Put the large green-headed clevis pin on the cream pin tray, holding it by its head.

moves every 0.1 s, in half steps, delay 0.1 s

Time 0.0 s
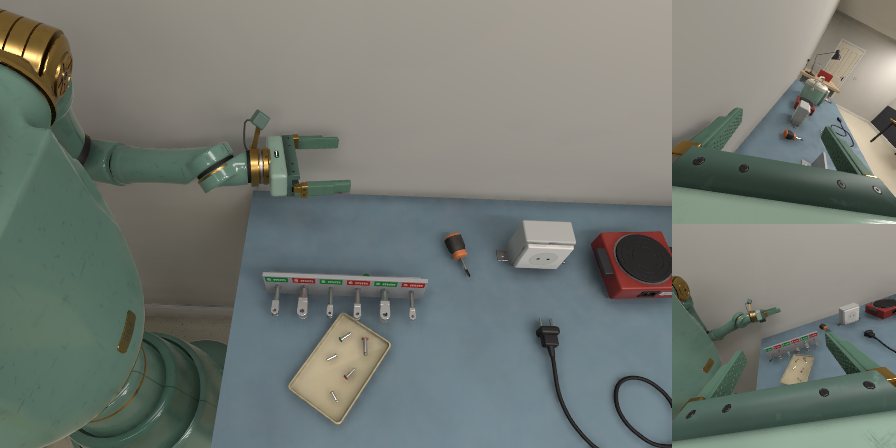C558 R503632251510518598599508488110e429644192 L506663383598511515516481403110e382668390

hold
L500498500
L504494498500502496500
L508486495503504492500
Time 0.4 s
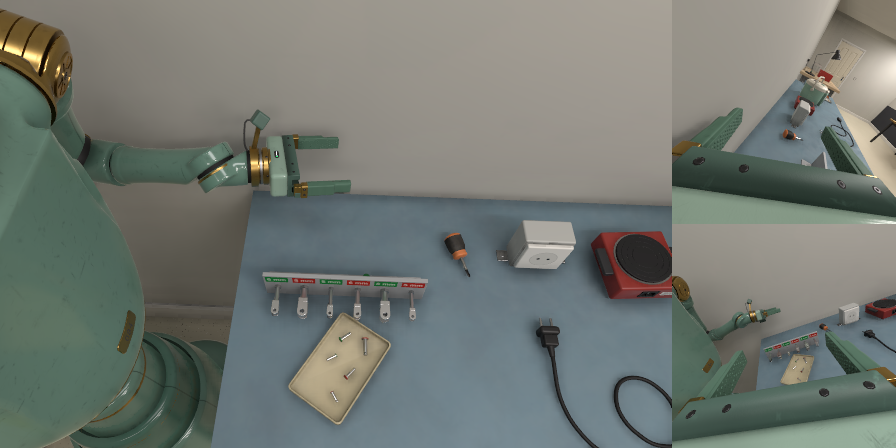C558 R503632251510518598599508488110e429644192 L507663383598511515517481403110e382668390

L515478493503506486500
R498498500 L521468488505508482500
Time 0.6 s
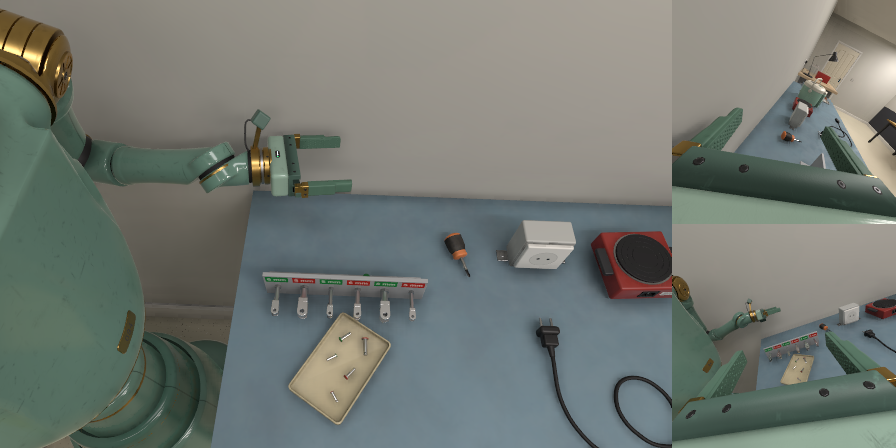C558 R503632251510518598599508488110e429644192 L507661383599508513515481403110e383668390

L525460482506512478500
L528454474506516474500e526508496
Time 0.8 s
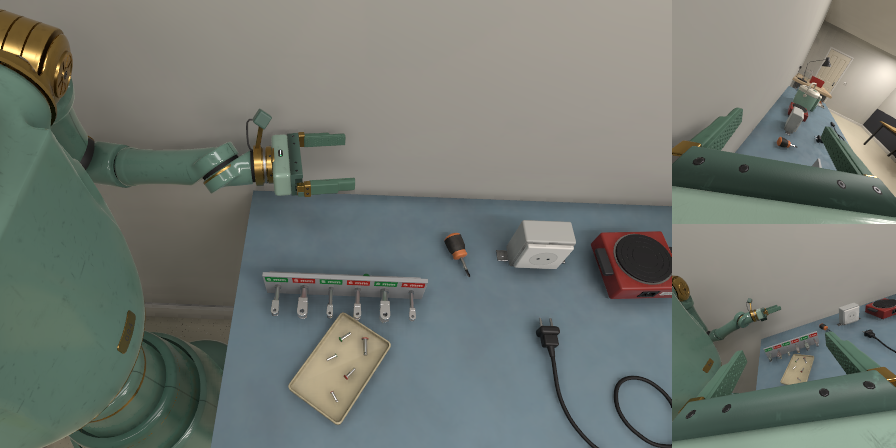C558 R503632251510518598599508488110e429644192 L510658381599502511511482402110e384669389

L529450466508520471500e531508494
L529448456510524469500e535510493
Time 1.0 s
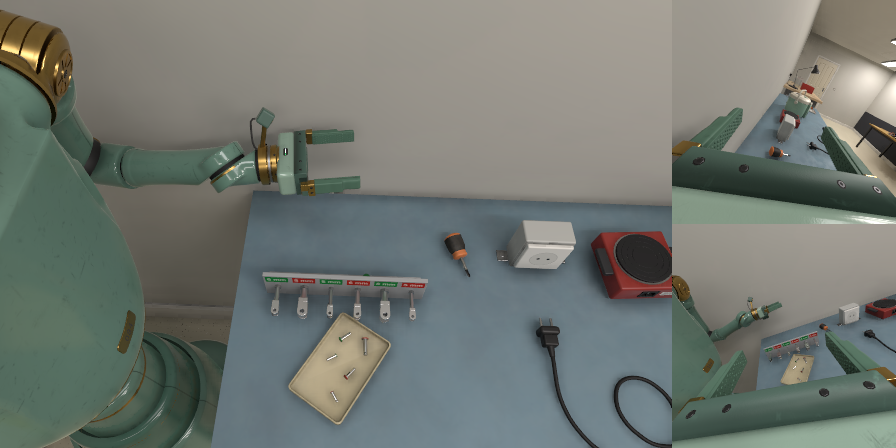C558 R503632251510518598599508488110e429644192 L513653379600493505504484401110e387670388

R500500500 L526450448512528469500
L523454440516534471500
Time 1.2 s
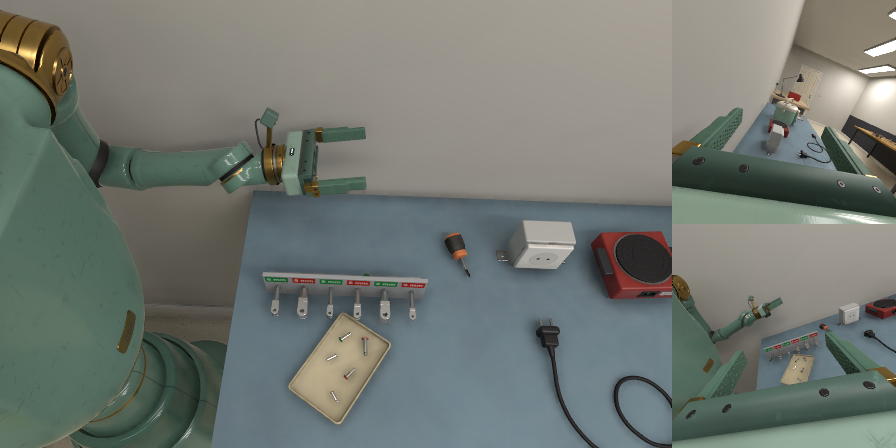C558 R503632251510518598599508488110e428644192 L516648374598482496494488401110e391671388

L519460429518538473500e547508492
L516472421520542477500e551508486
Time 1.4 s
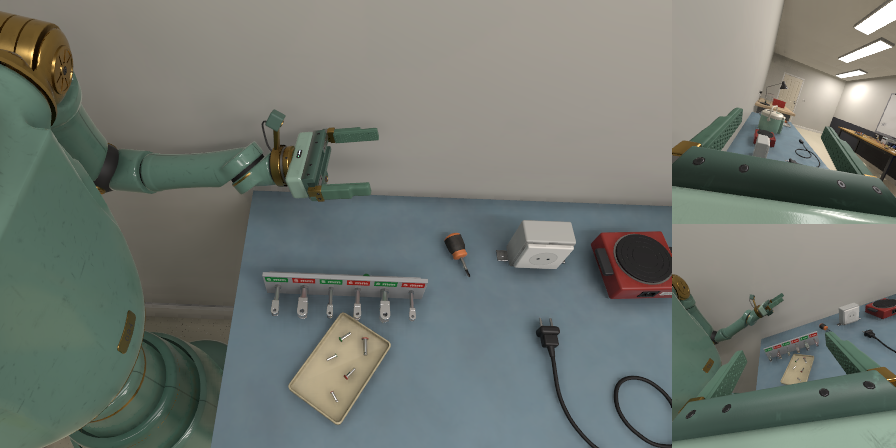C558 R503632251510518598599508488110e429644192 L518643368595472483481495402110e395672387

L511486415523546482500e553506486
L507500412527550486500e555502490
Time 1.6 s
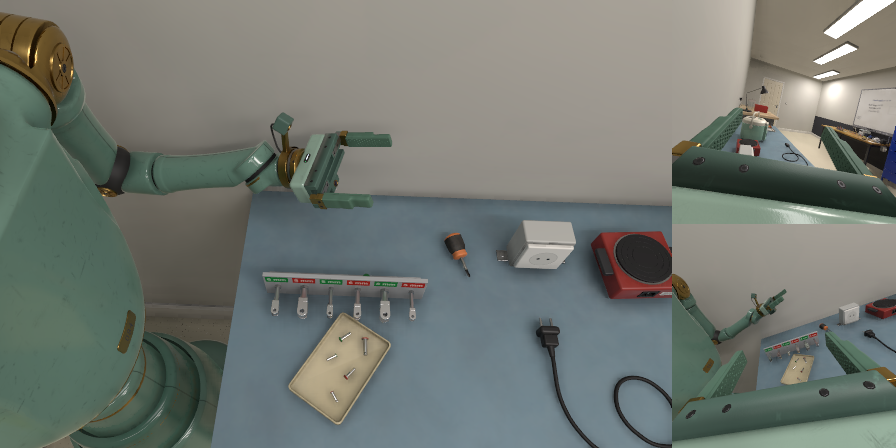C558 R503632251510518598599508488110e429644192 L520640360588466468467504406110e401673385

L503516414531552492500e559500490
L498532418534552501500e559498490
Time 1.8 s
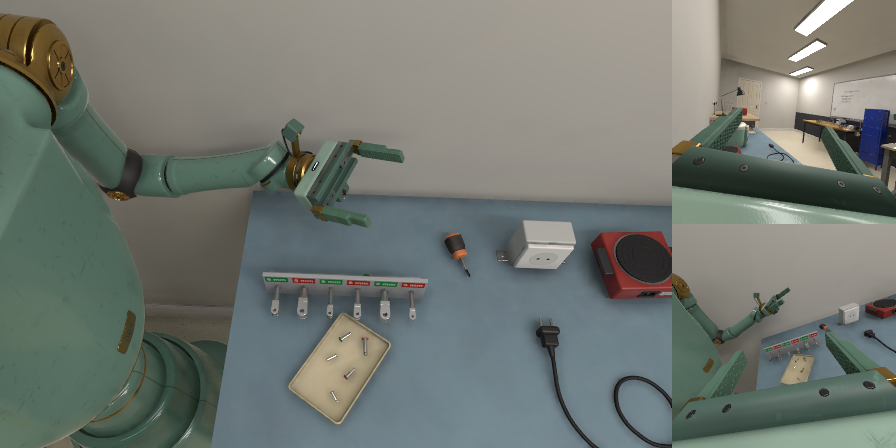C558 R503632251510518598599508488110e429644192 L521640350579465449452515414110e406673383

L496548425540550507500e559496490
L493564435543548513500e561492491
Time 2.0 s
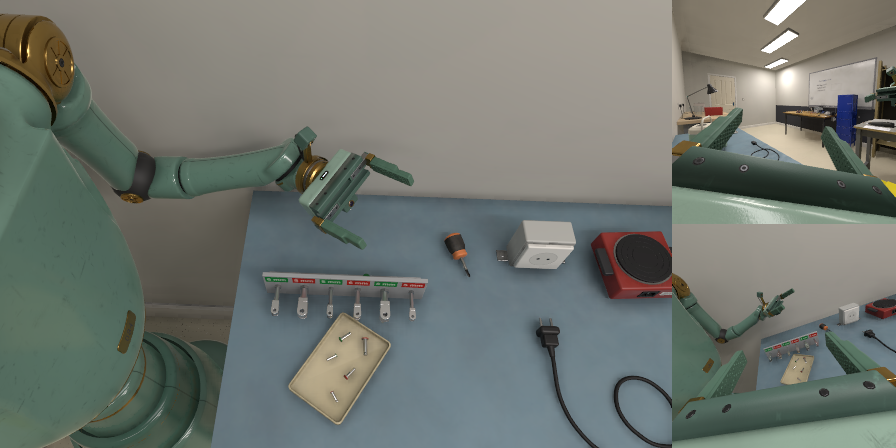C558 R503632251510518598599508488110e429644192 L521643342568472432437525427110e413673382

L492576449545544519500e559490490
L491580465546540524500e559488488
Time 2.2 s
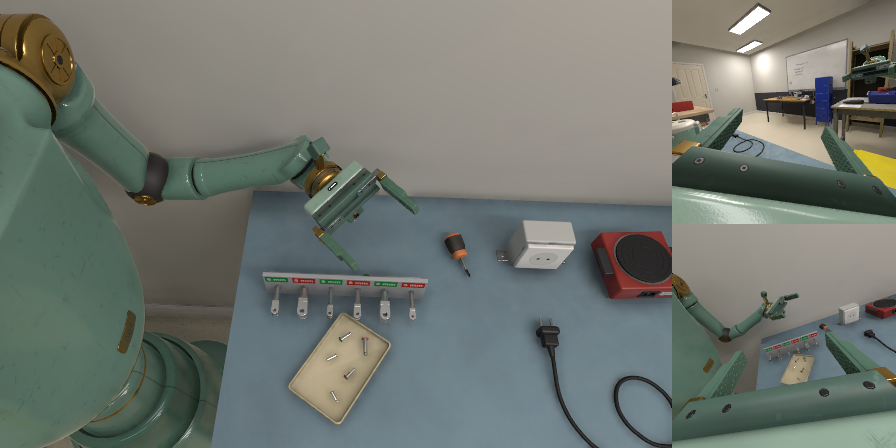C558 R503632251510518598599508488110e429644192 L521649334556486418424532443110e419672380

L489584481548536526500e557486488
L490584495550532528500e557484490
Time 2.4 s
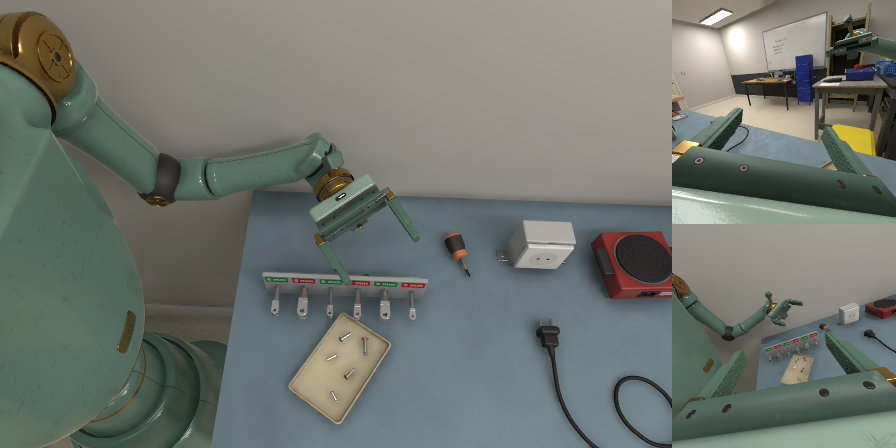C558 R503632251510518598599508488110e429644192 L520658330544504410415533460110e425671379

L491582509552526528500e553482492
L492574523550522526500e549482492
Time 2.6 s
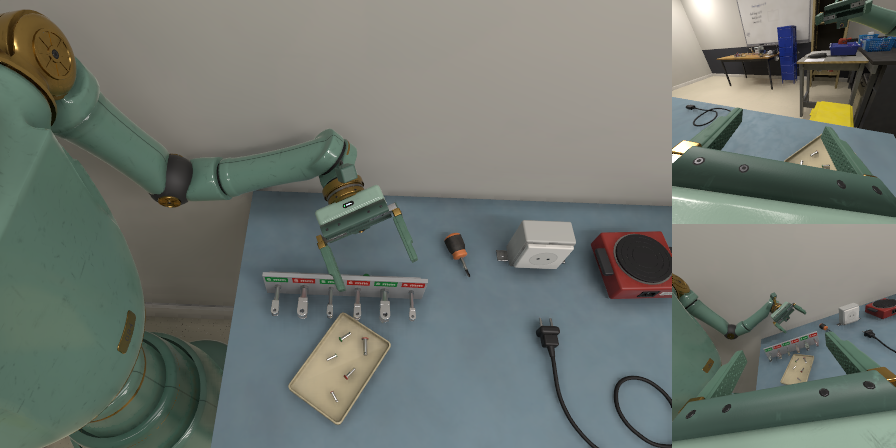C558 R503632251510518598599508488110e429644192 L519667330532524408408530476110e431670378

L491566533548518526500e545482489
L493558540546514524500e541482491
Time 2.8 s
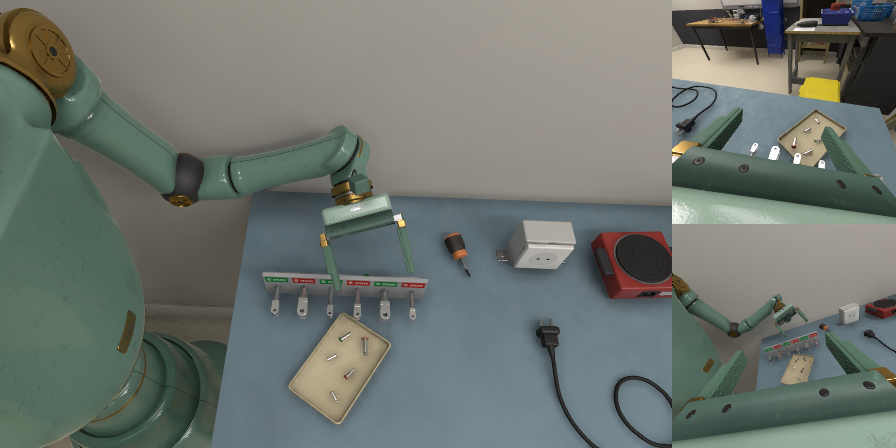C558 R503632251510518598599508488110e429644192 L519675332521543412404524488110e436668377

L495548544544510521500e535482493
L495538544539506519500e531484492
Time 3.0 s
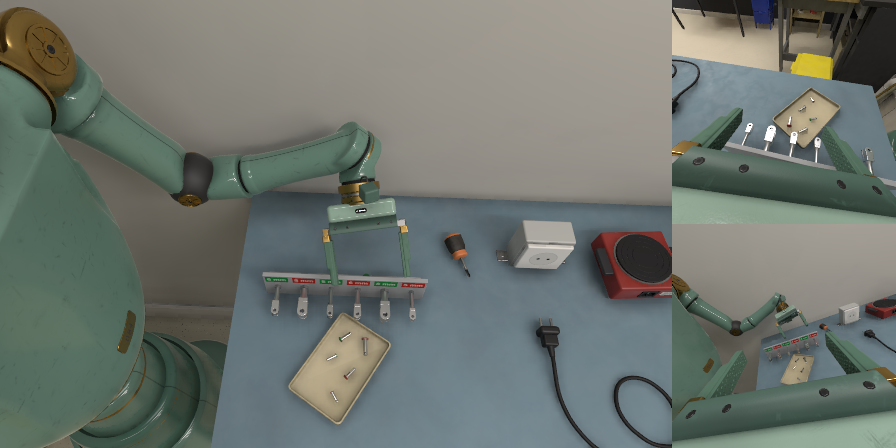C558 R503632251510518598599508488110e429644192 L518682336512559420401516497110e440666376

L497528542535506515500e527486492
L499522536529504512500e523486494
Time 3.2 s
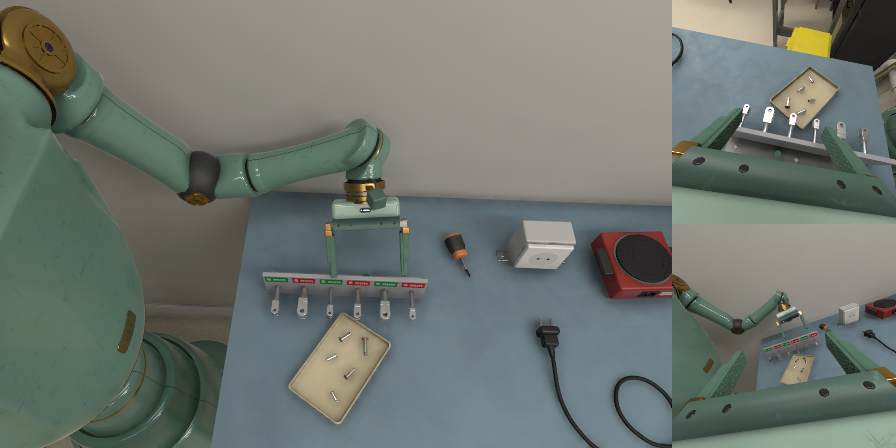C558 R503632251510518598599508488110e429644192 L517686341506570429400509501110e443664375

L500516530523502510500e518488495
L498510524517502507500e512492497
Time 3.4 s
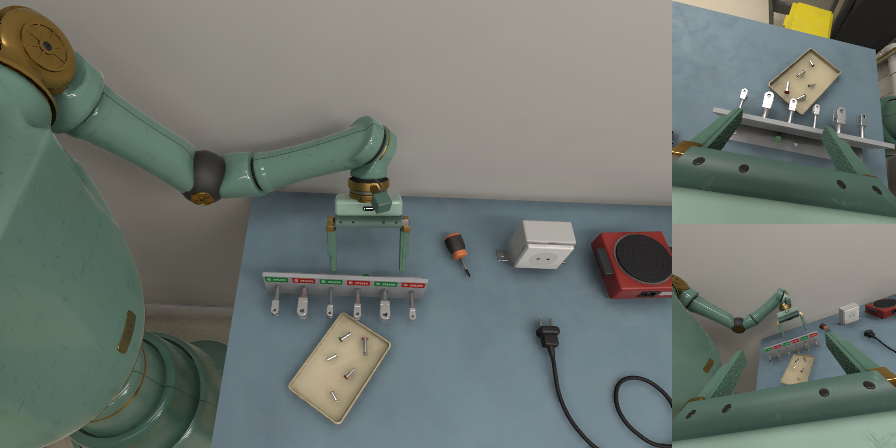C558 R503632251510518598599508488110e429644192 L517689345501577437400504503110e446663374

L497504516512502505500e508496499
L499502508
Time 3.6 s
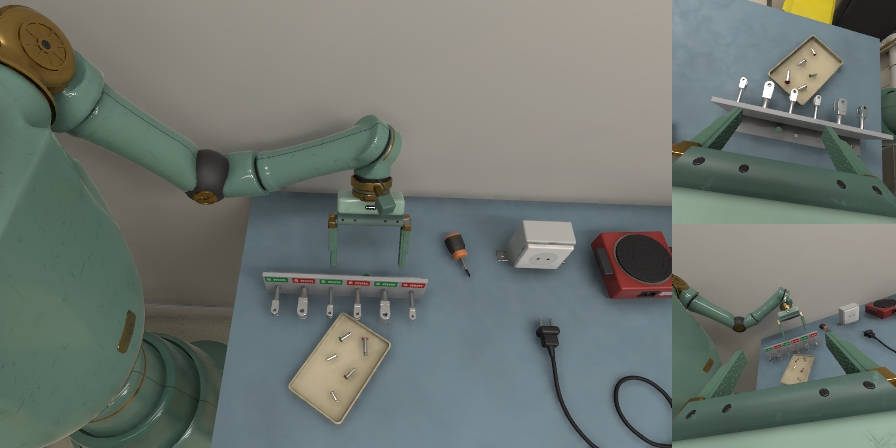C558 R503632251510518598599508488110e429644192 L517690347498581442400501504110e447662374

hold
hold
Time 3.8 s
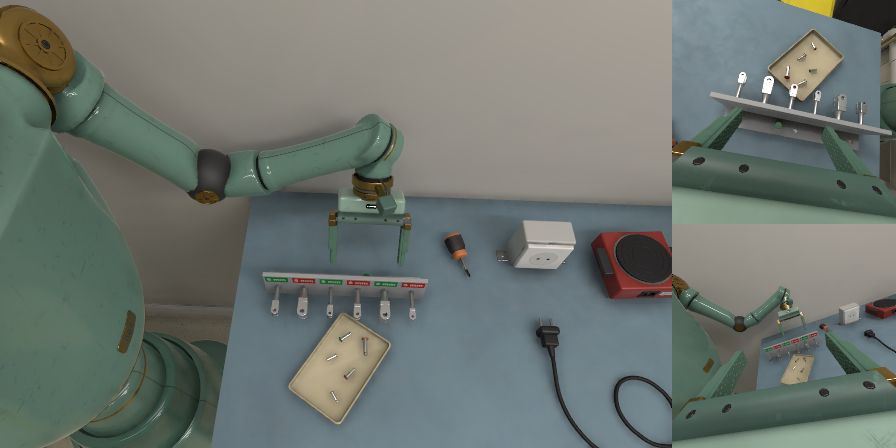C558 R503632251510518598599508488110e429644192 L517690348497583444400500504110e448662374

hold
hold
L502518500500500500460
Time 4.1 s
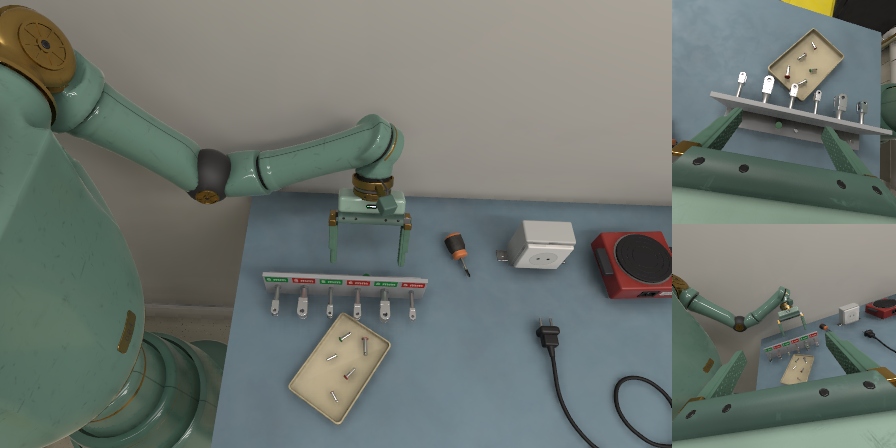C558 R503632251510518598599508488110e429644192 L517690348497583444400500504110e448661374

L504538502500500500460
L504546500500500498460
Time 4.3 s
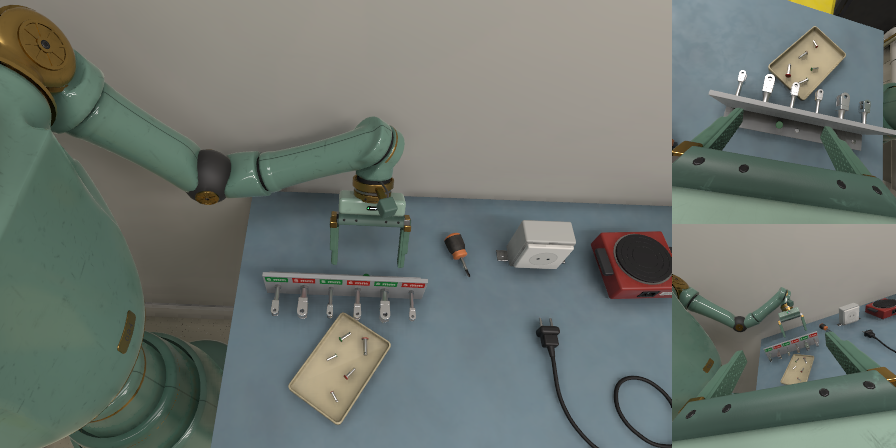C558 R503632251510518598599508488110e429644192 L518693348497583444400499504092e448661374

L502544500500500498460
L500538498500500500460
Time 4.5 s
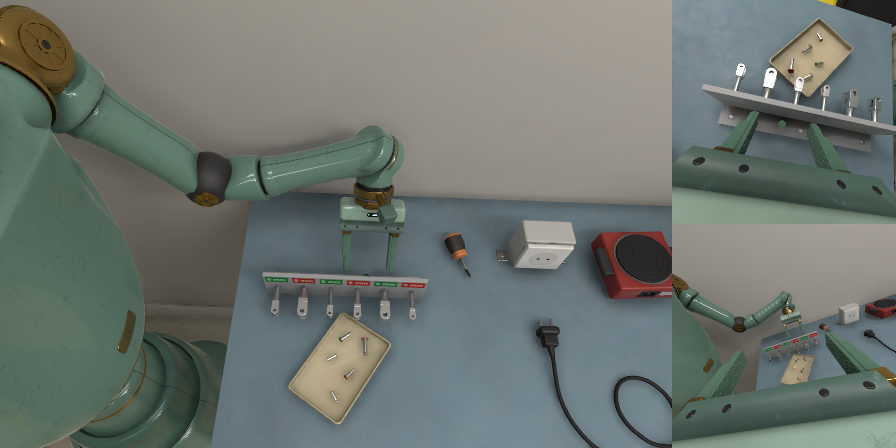C558 R503632251510518598599508488110e429644192 L518698348497583444400500505053e448662373

L498534496
L498526494
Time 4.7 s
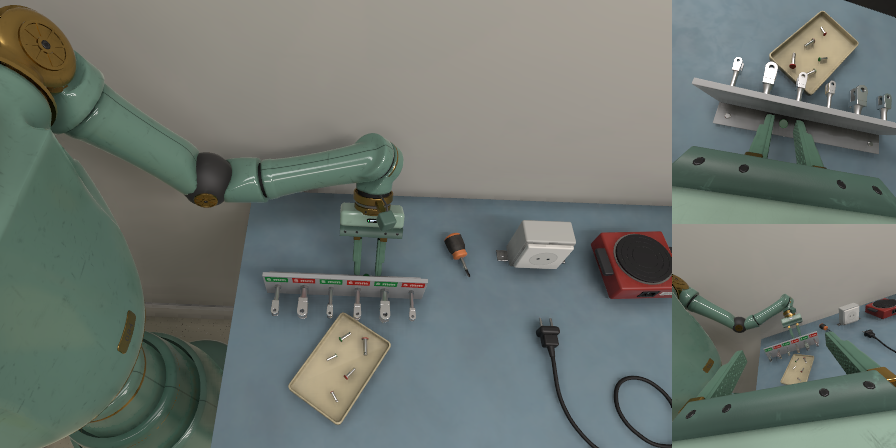C558 R503632251510518598599508488110e429644192 L518702348497583444400499505028e447662372

L498520494
L498512496
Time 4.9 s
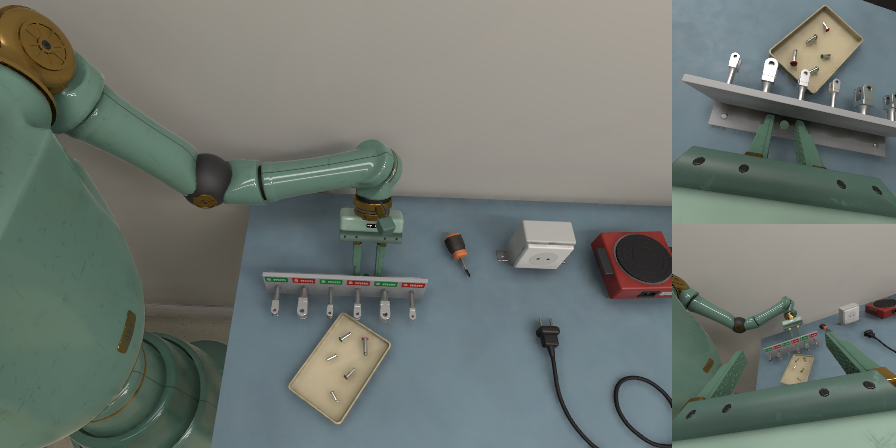C558 R503632251510518598599508488110e429644192 L518705347497583444400500505028e447662372

hold
hold
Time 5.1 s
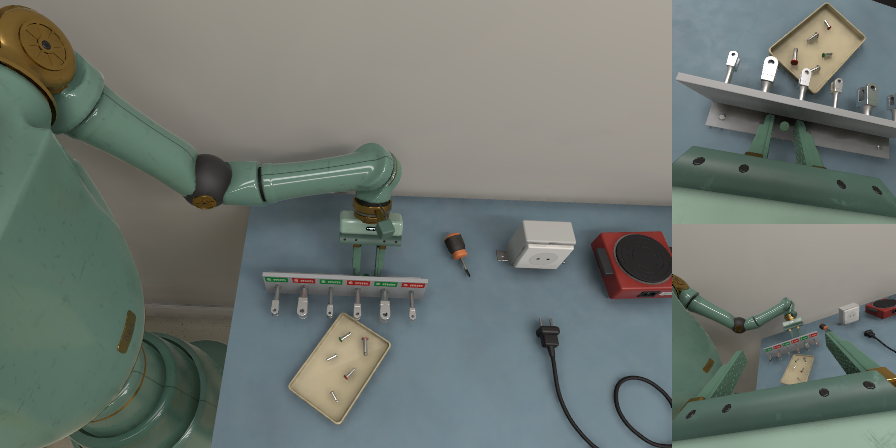C558 R503632251510518598599508488110e429644192 L518706347497583444400500505028e447662372

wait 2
L500498502500500500472
hold
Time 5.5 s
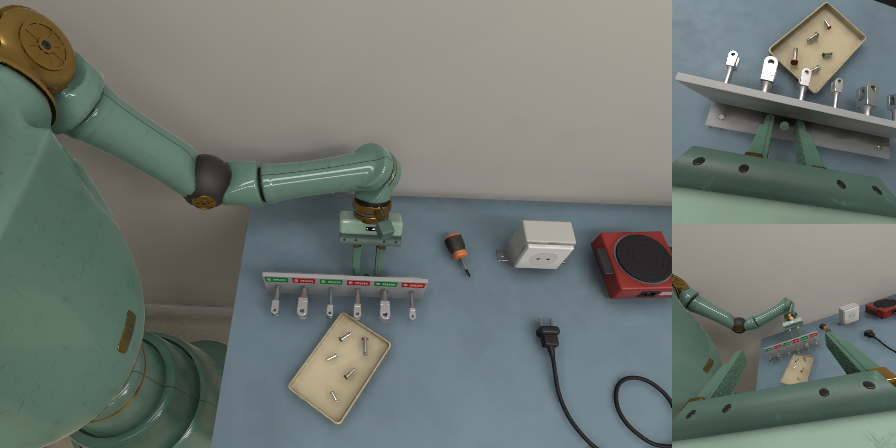C558 R503632251510518598599508488110e429644192 L518706347497583444400500505028e447662372

hold
hold
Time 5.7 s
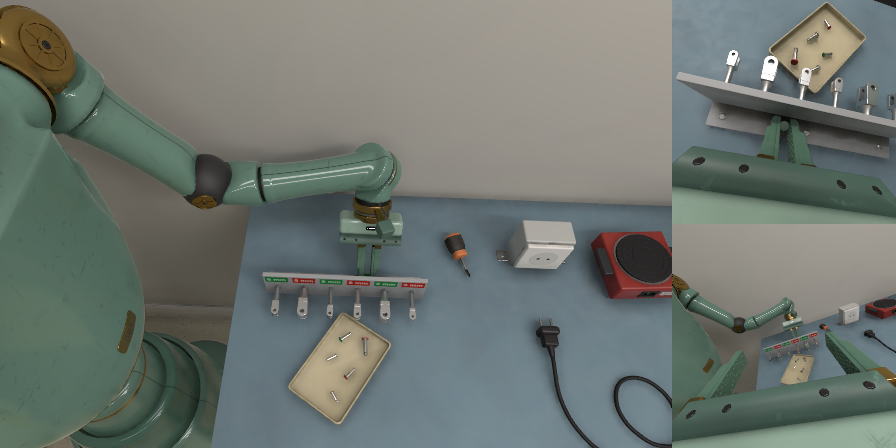C558 R503632251510518598599508488110e429644192 L518706347497583444400500505011e447662372

L500496500
L500482500
L500466500
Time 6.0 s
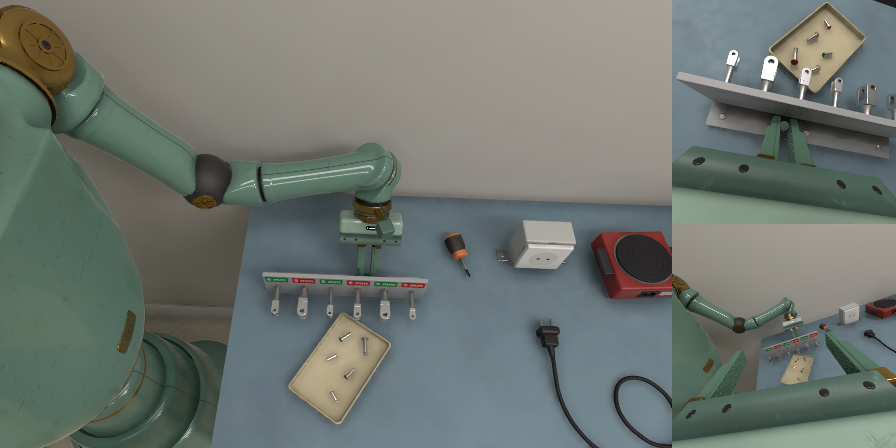C558 R503632251510518598599508488110e429644192 L518706347497583444400500505011e447662372

L500452500e502498494
L500442500500500500500
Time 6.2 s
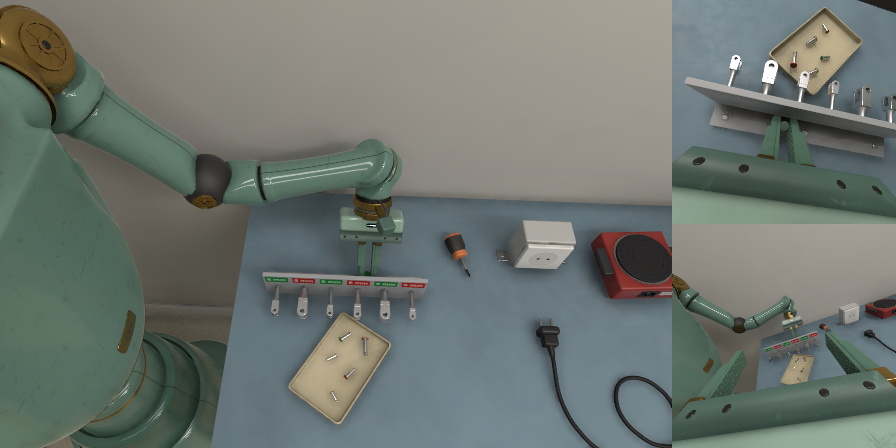C558 R503632251510518598599508488110e429644192 L518702347497583444400500505011e447662372

L500442498
L500444500e508492521
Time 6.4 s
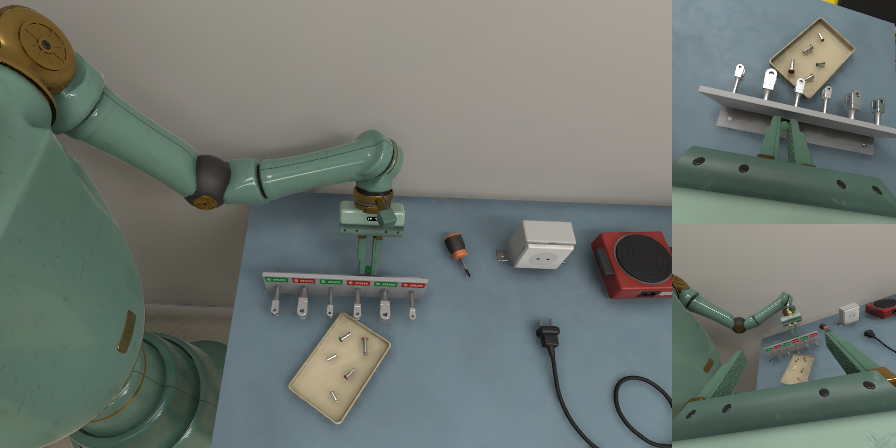C558 R503632251510518598599508488110e429644192 L518696347498583444400500504011e447662371

L500450500e507490535
L498458500e507490541
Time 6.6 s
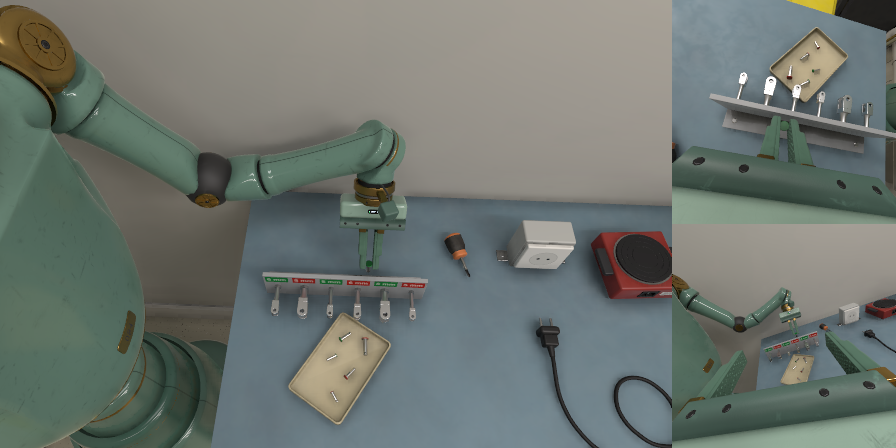C558 R503632251510518598599508488110e429644192 L518691347498583444400500504011e448661373

L498474500
hold
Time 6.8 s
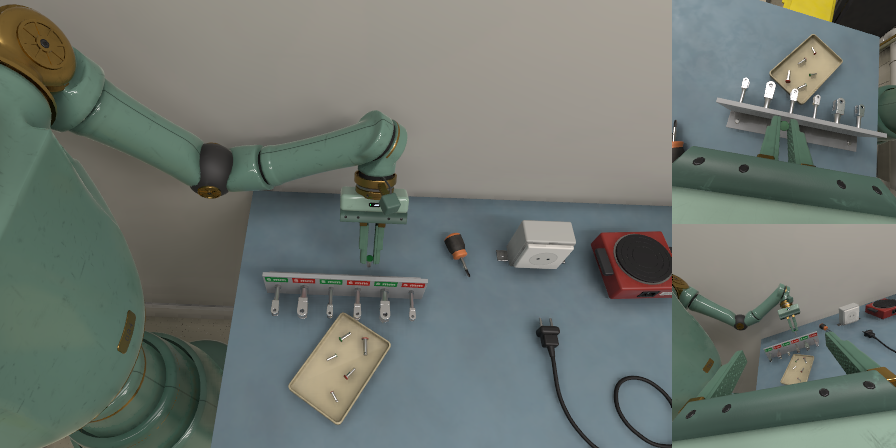C558 R503632251510518598599508488110e429644192 L518686347498583445400500504011e449660377

hold
hold
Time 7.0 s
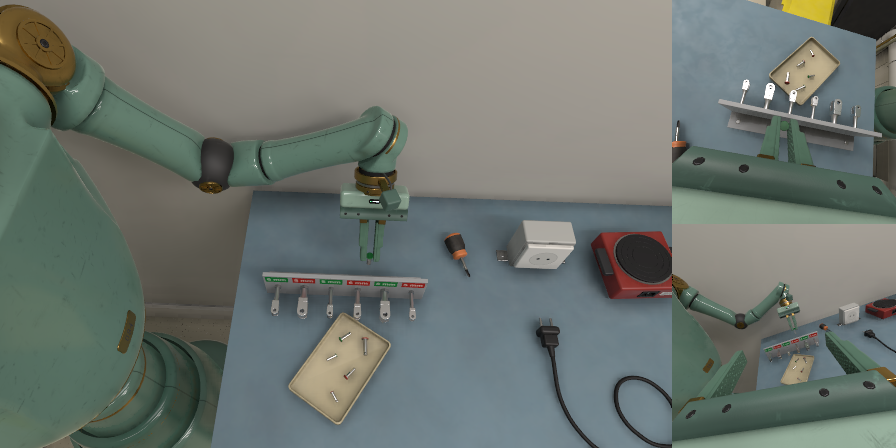C558 R503632251510518598599508488110e429644192 L518685347497583444400500504011e449660378

L490494479e494504506
L479490456e487508509
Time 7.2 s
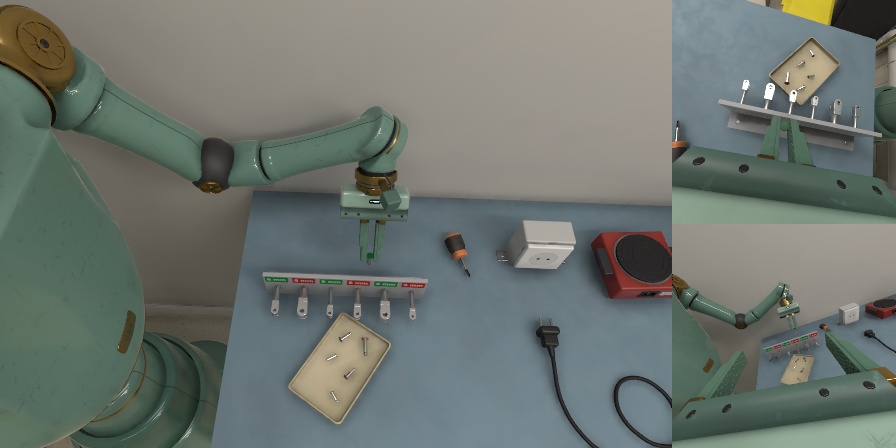C558 R503632251510518598599508488110e429644192 L518685347497583444400500504011e450660378

L469488435e482512495
L462490423e480516476
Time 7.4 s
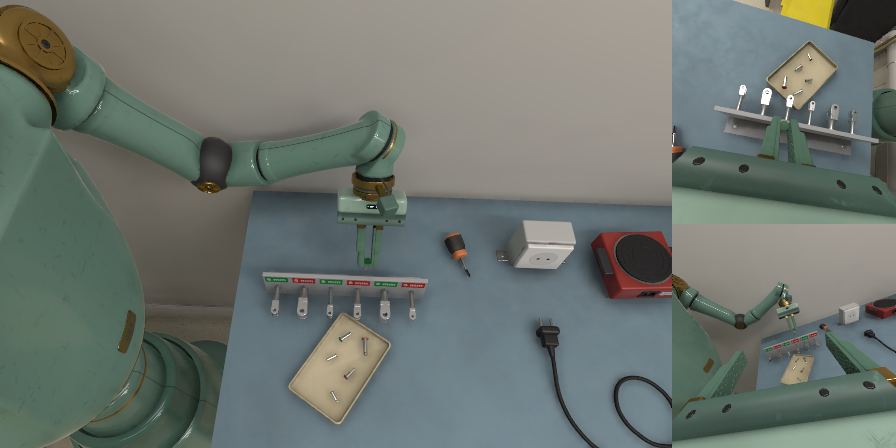C558 R503632251510518598599508488110e429644192 L516684343498583444400500504011e448661379

L457494412e477518462
L455498406e475518454
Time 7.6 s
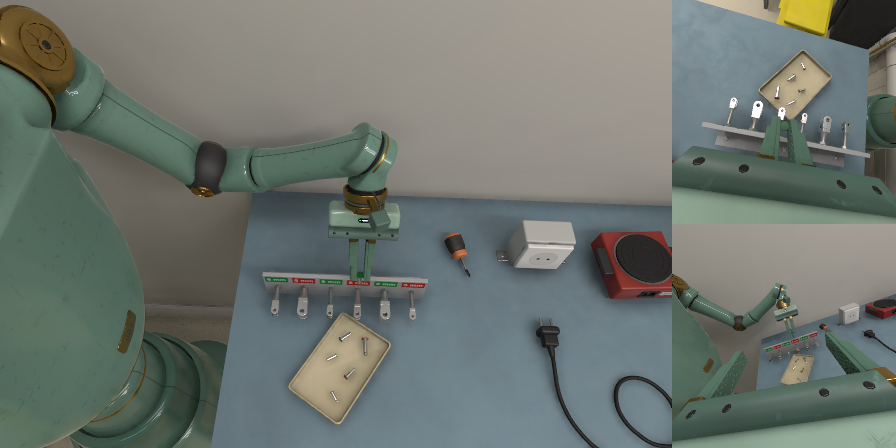C558 R503632251510518598599508488110e429644192 L512683335498583444400500504011e446662377

L455506406e472518448
L457516408e468518445
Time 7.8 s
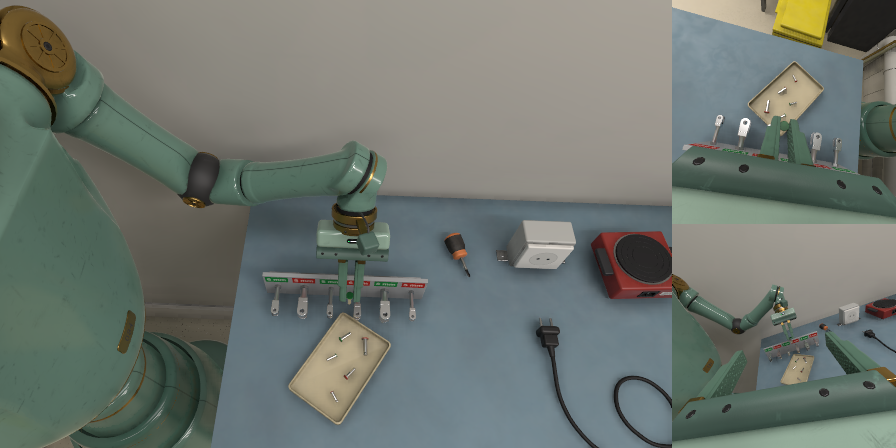C558 R503632251510518598599508488110e429644192 L508683325498583444400500504011e444664372

L460528417e463516439
L467538431e459514439
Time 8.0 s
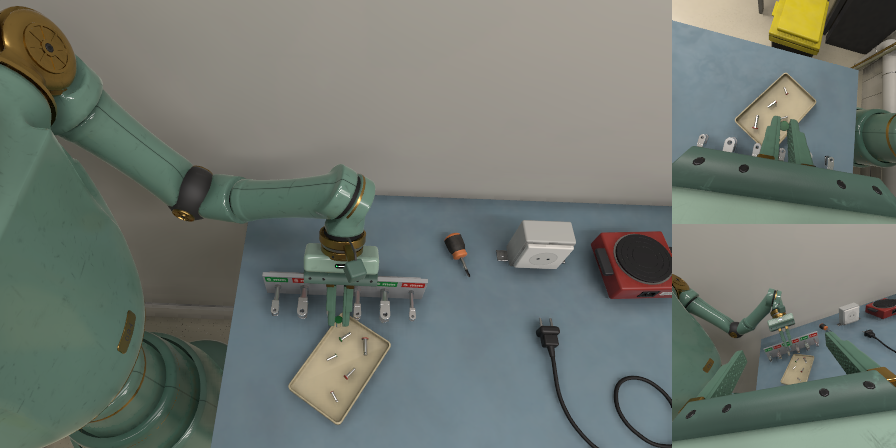C558 R503632251510518598599508488110e429644192 L503685315497583444400500504011e440666366

L474550450
L483556467
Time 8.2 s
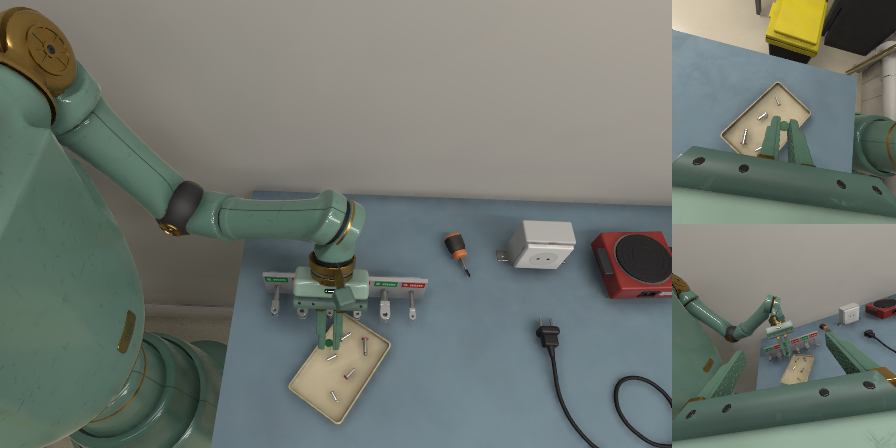C558 R503632251510518598599508488110e429644192 L500689307497583444400500505011e436667360

L489556481
L495552492
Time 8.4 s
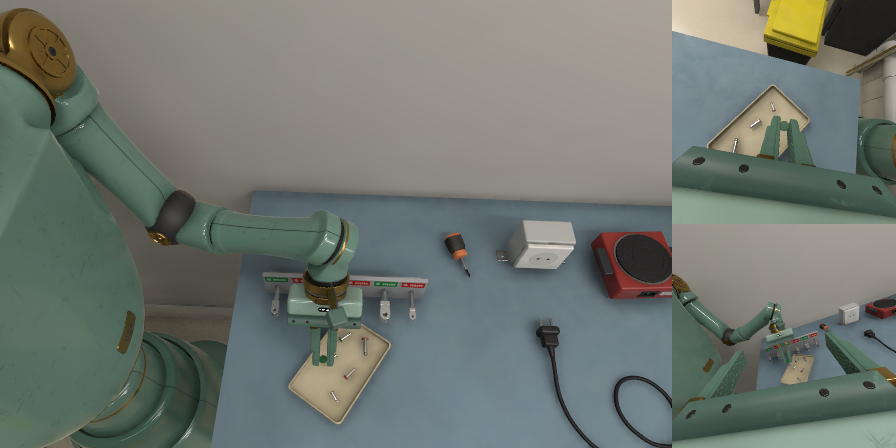C558 R503632251510518598599508488110e429644192 L498695303497583444400499505011e433668357

L498544498
L500536502
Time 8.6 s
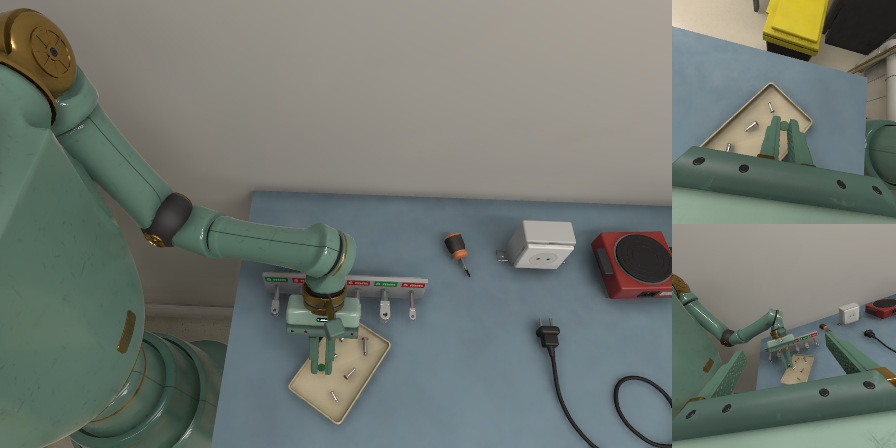C558 R503632251510518598599508488110e429644192 L497700302497583444400500505011e431669357

L500526502
L498518502
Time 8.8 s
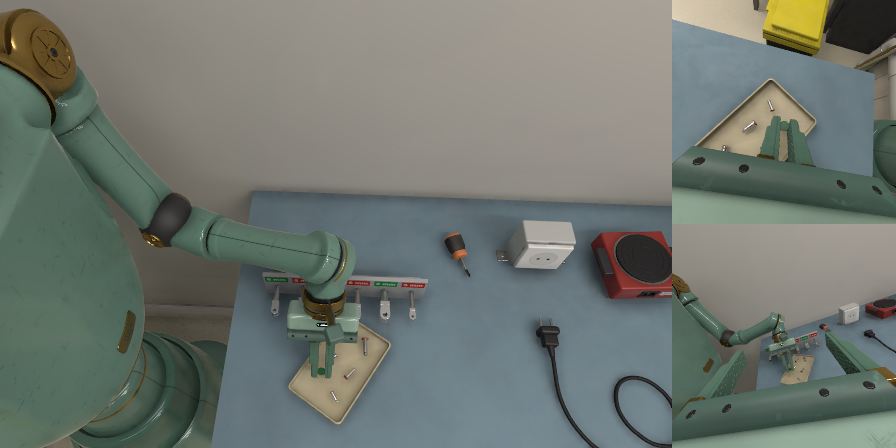C558 R503632251510518598599508488110e429644192 L497705302497583444400500505011e431669357

L500508500
hold
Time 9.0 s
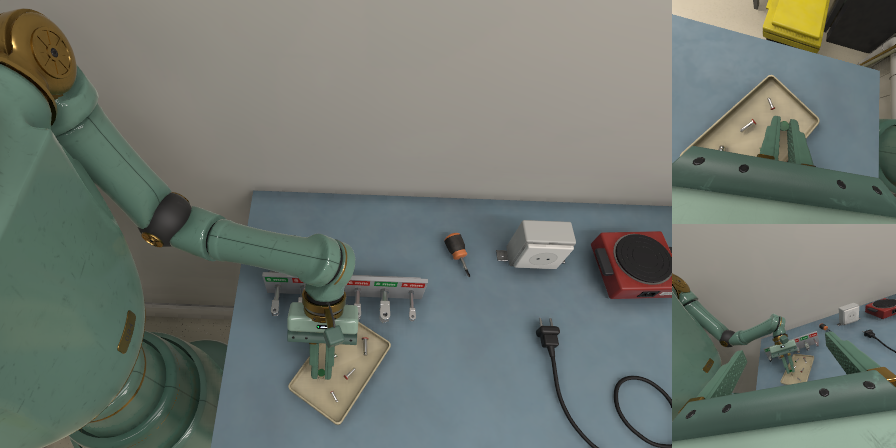C558 R503632251510518598599508488110e429644192 L497707302497583444400500505011e430669357

hold
hold
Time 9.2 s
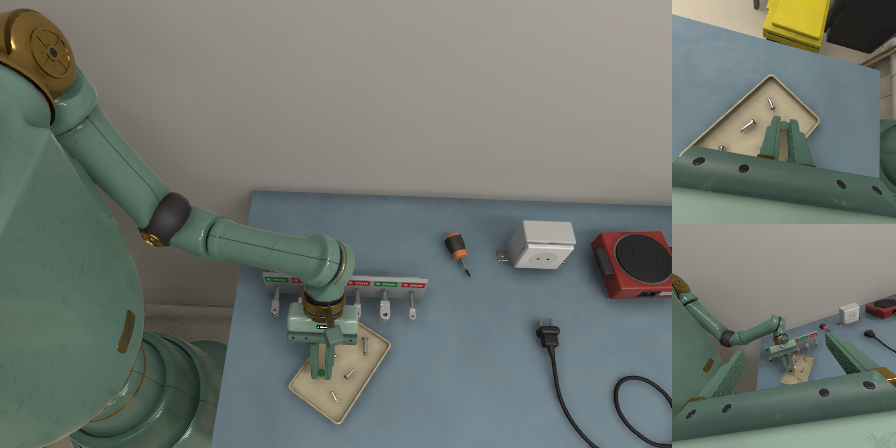C558 R503632251510518598599508488110e429644192 L497707302497583444400500505011e431669357

L500502500500500500520
hold
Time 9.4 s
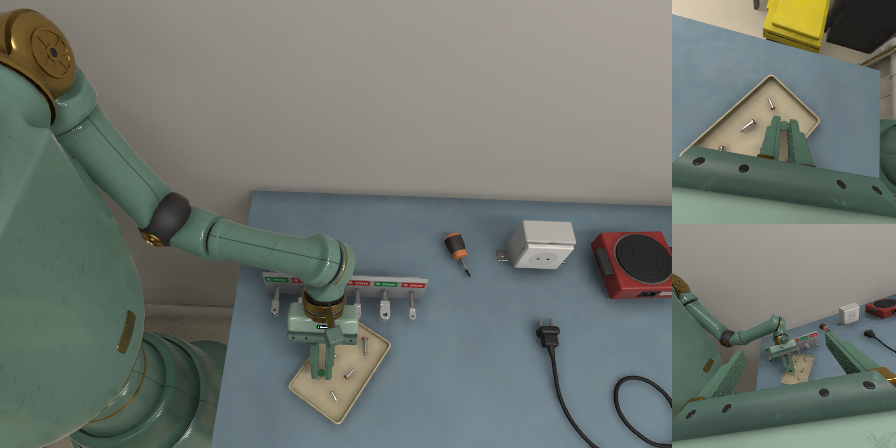C558 R503632251510518598599508488110e429644192 L497707302497583444400500505014e431669357

hold
hold
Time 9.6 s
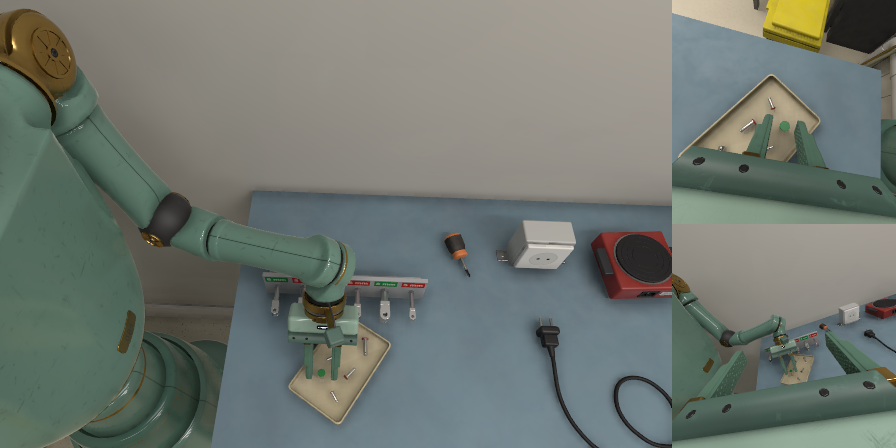C558 R503632251510518598599508488110e429644192 L497707302497583444400500505031e431669357

L498484504500500500508
L499460508
